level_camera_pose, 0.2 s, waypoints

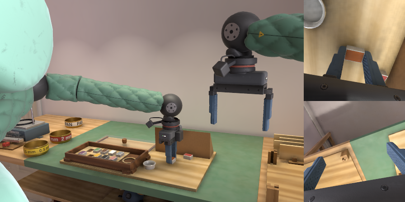R 202 171 582, 0 100 0, -84 0 55, 110. L 63 406 917, 0 100 0, 50 0 87, 31. Camera 437, -1 19 98, 100 3 0
R551543396500600500416500555110 L516601479500600500550500587031

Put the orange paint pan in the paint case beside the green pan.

L516600479500600501550499587025
